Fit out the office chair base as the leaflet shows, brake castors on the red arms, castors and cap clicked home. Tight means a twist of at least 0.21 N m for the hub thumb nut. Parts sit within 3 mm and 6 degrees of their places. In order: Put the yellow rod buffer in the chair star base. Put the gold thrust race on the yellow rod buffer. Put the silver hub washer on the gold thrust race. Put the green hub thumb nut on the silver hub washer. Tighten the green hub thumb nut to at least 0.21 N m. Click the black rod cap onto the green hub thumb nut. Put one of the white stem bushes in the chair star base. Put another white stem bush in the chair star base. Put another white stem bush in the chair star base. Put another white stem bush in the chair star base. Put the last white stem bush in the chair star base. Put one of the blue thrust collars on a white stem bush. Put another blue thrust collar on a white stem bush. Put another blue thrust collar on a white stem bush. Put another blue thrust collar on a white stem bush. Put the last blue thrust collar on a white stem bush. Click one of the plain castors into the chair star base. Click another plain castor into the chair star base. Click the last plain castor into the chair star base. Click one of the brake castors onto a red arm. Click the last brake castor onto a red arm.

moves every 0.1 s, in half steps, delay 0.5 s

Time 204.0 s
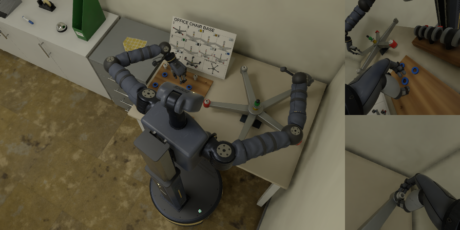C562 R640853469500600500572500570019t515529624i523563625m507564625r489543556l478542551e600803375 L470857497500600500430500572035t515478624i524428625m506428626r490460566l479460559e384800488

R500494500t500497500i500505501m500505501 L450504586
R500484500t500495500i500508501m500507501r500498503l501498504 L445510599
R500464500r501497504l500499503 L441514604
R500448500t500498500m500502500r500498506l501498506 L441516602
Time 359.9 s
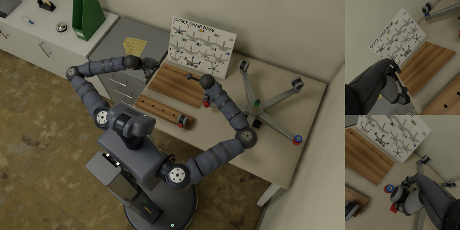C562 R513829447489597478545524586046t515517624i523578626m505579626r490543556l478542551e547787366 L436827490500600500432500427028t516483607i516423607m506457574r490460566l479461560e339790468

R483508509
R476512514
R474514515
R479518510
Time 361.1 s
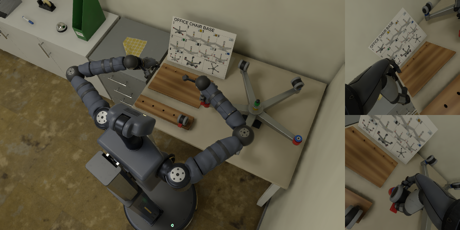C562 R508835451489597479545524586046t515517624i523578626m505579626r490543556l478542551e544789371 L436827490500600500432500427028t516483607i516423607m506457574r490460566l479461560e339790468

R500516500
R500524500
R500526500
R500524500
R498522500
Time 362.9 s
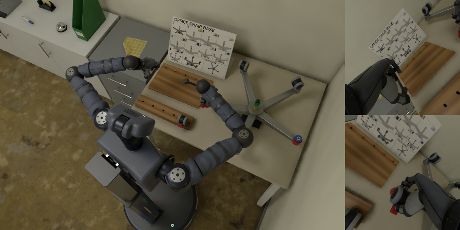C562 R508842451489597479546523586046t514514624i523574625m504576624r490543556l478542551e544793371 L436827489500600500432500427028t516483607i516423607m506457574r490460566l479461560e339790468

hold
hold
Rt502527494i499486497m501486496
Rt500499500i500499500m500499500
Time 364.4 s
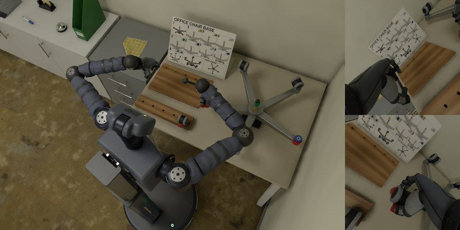C562 R507841451490597479545524586065t514507624i523586626m505588626r490541558l478541554e544792371 L436827490500600500432500427028t516483607i516423607m506457574r490460566l479461560e339790468

Rr500500501
R500494500
R500482500
R500464500
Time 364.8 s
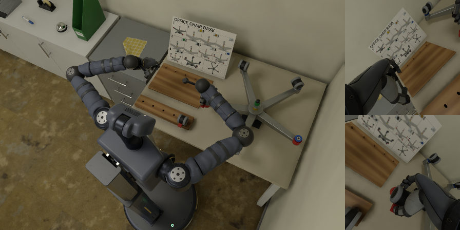C562 R508841451490597479545524586062t515508624i523585625m506585625r490540564l478539558e544792371 L436827490500600500432500427028t516483607i516423607m506457574r490460566l479461560e339790468

R500444498
R487440506
R461456519
R432484527
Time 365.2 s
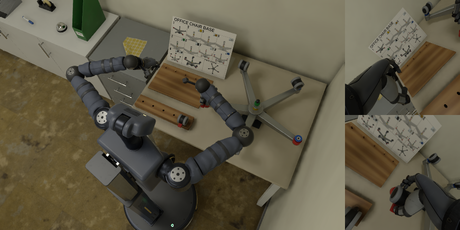C562 R508839451490597479545524586061t515508624i523585625m506585626r490540566l479539560e544791371 L436827490500600500432500427028t516483607i516423607m506457574r490460566l479461560e339790468

R405512527502502500500
R398534508
R400550477502502500500
R419558443
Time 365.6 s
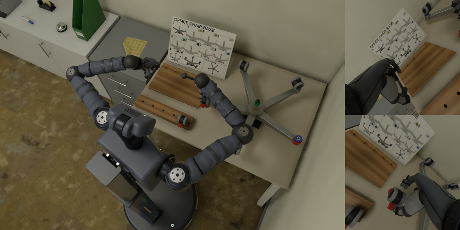C562 R504829452490597479545524586061t515508624i523585625m506585626r490540566l479539560e542786374 L436827490500600500432500427028t516483607i516423607m506457574r490460566l479461560e339790468

R439562420502502502500
R462560415502502502500
R480556422502502500500
R492548443
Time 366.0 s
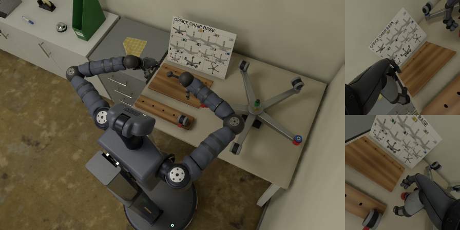C562 R484834454490597480546523586061t515508624i523585625m506585626r490540566l479539560e534787384 L436827490500600500432500427028t516483607i516423607m506457574r490460566l479461560e339790468

R498536466
R499520486
R501508496
hold
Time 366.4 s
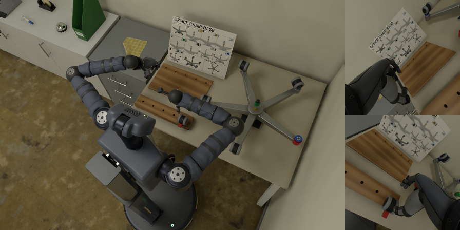C562 R474847438490598482548521585061t515508624i523585625m506585626r490540566l479539560e536793382 L436827490500600500432500427028t516483607i516423607m506457574r490460566l479461560e339790468

R500500500
hold
R500508500t500501500
R500520500
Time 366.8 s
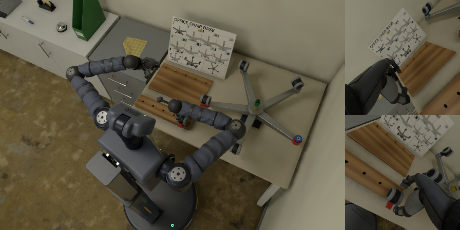C562 R474852433490598482548521585061t515508624i523585625m506585626r490540566l479539560e538795381 L436827490500600500432500427028t516483607i516423607m506457574r490460566l479461560e339790468

R500536500
R502550500
R502552500
R500542500
R500526498
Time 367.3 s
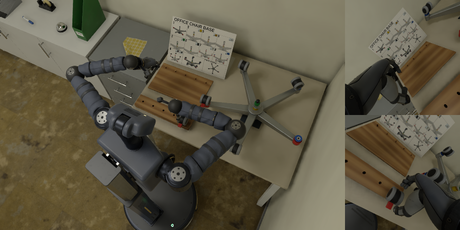C562 R474854433490598482548521585061t515509624i523585625m506585626r490540566l479539560e538796381 L436827490500600500432500427028t516483607i516423607m506457574r490460566l479461560e339790468

hold
hold
hold
Rt500509500i500491500m500491499
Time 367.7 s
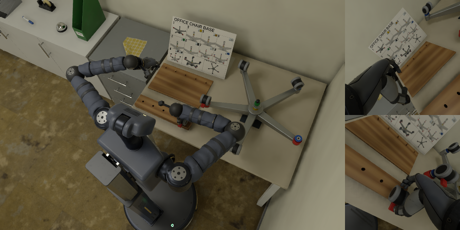C562 R474864433490598481548521585061t515509624i523585625m506585626r490540566l479539560e537802381 L436827490500600500432500427028t516483607i516423607m506457574r490460566l479461560e339790468

Rt500512500i500487500m500488499
Rt500512500i500488500m500488500
Rt500507499i500498500m500497499
Rt502527494i499490498m499490496r500500498l500500498
Rt504544486i498481496m499482493r500500497
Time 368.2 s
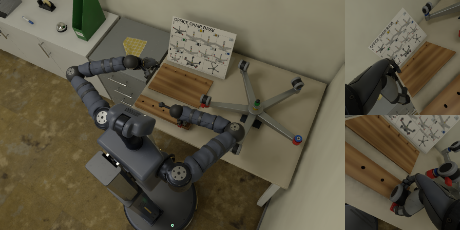C562 R474865433490598482548521585057t515510624i523583625m506583625r490540566l479539560e537803381 L436827490500600500432500427028t516483607i516423607m506457574r490460566l479461560e339790468

R500494500t505548482i498476494m499477492l501500497
R500482502t505548481i497474493m500474491r500500497
R500466502r500500497l501500498
R500452502l500500498
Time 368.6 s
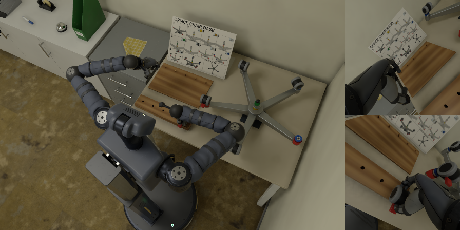C562 R474865433490598482548521585048t515515624i524578625m506579625r490540565l479539559e537803381 L436827490500600500432500427028t516483607i516423607m506457574r490460566l479461560e339790468

R504442497500502500500r500500497l500500498
R507432493500508500500
R523426480500518500500r500501497l500501498
R546420461500526500500
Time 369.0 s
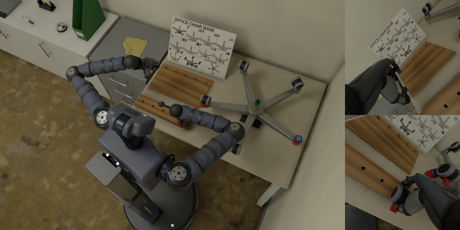C562 R474862433490598481548521585046t515517624i524578625m506579625r490540562l479539556e537801381 L436827490500600500432500427028t516483607i516423607m506457574r490460566l479461560e339790468

R569422445500530500500
R586434436498532500500r499501498l500501498
R596446434498534500500
R602456435498534500500e543476391
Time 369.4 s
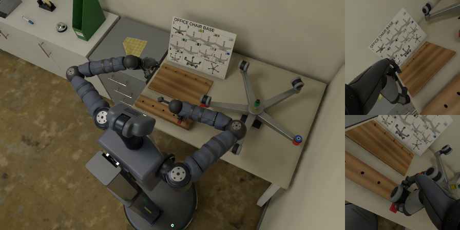C562 R476848431489598482553521582046t515517624i524578625m506579625r491540559l479540554e539793379 L436827490500600500432500427028t516483607i516423607m506457574r490460566l479461560e339790468

R606464436498534500500r500502499l500501499e537472380
R609470440498534500500e527480381
R612474443500534500500e520494383
R614478445500534500500e511506390
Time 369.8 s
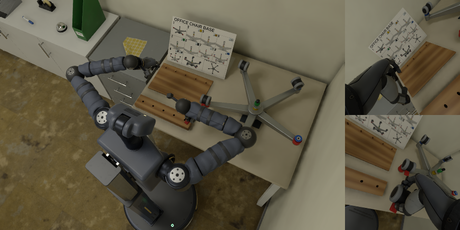C562 R493834419485598486571521567046t515517624i524578625m506579625r490541557l478541552e548785362 L436827490500600500432500427028t516483607i516423607m506457574r490460566l479461560e339790468

R615482449498534500500e504508400
R616484455498534500500
R619486458500534500500
R621488462500532498500
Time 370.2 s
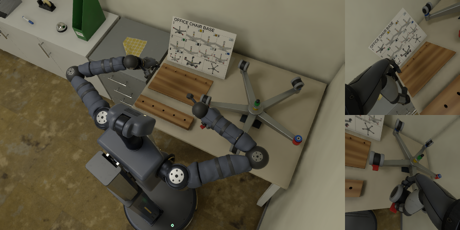C562 R516827406481598490585522548046t515517624i524578625m506579625r490543556l478542551e555782337 L436827490500600500432500427028t516483607i516423607m506457574r490460566l479461560e339790468

R622492464498532498500
R622494468498534500500
R623496474500534500500
R624498478500534500500
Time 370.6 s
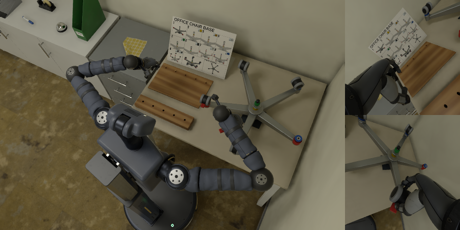C562 R540824396478597495594523525046t515517624i524578625m506579625r490543556l478542551e555784317 L436827490500600500432500427028t516483607i516423607m506457574r490460566l479461560e339790468

R625502482500534498500
R623504486500534498500e504494520
R625508492500534498500
R626510498502532498500
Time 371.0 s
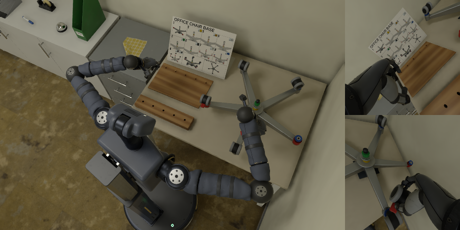C562 R566822389476597500597524501046t515517624i524578625m506579625r490543556l478542551e553787310 L436827490500600500432500427028t516483607i516423607m506457574r490460566l479461560e339790468

R614518504500530498500
R601522506500528498500
R575524509500522498500
R546520508502516498500
